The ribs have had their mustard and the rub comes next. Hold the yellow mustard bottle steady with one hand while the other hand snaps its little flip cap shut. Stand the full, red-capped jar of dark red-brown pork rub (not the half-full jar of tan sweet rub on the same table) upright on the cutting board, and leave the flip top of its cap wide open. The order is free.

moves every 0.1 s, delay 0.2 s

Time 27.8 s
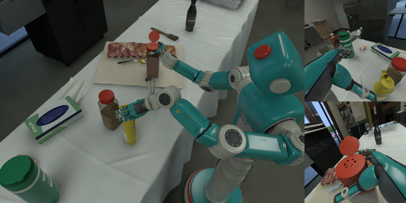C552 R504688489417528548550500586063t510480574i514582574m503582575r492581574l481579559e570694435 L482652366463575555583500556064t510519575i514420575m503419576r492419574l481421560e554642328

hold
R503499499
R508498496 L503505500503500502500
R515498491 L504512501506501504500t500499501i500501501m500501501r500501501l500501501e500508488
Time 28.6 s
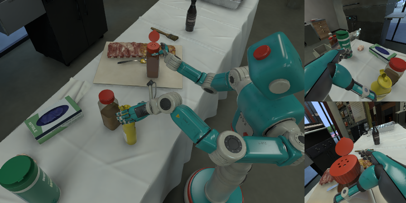C552 R511688485417528548550500586063t510480574i514581574m503582575r492582574l481579559e578698433 L483657367459566563584500554064t510516577i514421576m503420577r492420574l481422560e554647320

R504488471505492496500 L505525504512503508500t501495502i500502501m500502501l500501501
R483482469507488494500 L505525503512503507500t500502499i500500501m500501501r500501501l500501501
R471478468508485493500e483491510 L505521503511503506500t500498501i500502501
R469477467509484493500i500500501m500499501e480488512 L504517502509502505500t500503499i500499500
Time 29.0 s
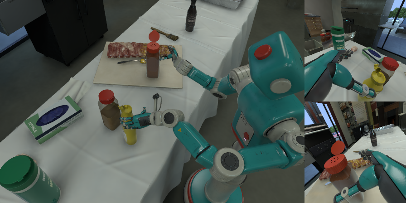C552 R516685474414529543543494590063t510480574i514581574m503582575r492582574l481579559e582700431 L485668370456548575586500551064t510514578i514423578m503422578r492421575l481423561e555660315

R469478467509484493500t500504503i500499501m500498501e477487511 L504510502505501504500t500502499i500500499
R469478468509484493500t500501500i500499500m500499500e474485508 L503503500502500502500i500499499
R470477468509485493500e472483506
R470477467509485493500t500499499l500499501e471482504
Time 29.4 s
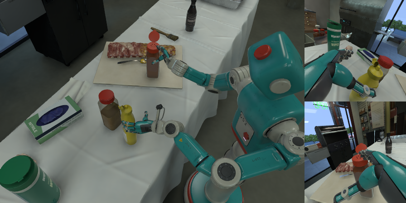C552 R501676460410534526520478596063t510482576i514581575m503581576r492582574l481579559e573695436 L486674371455537581587500549064t510516577i514423578m503422578r492422576l481424562e556666314

R471477466509484493500t500504503i500498502m500499501e471481502
R472477465509484493500t500498499i500500501m500500501
R474477464508484493500t500505502i500498501m500498501
R475477464508484493500t500498499i500501500m500501500
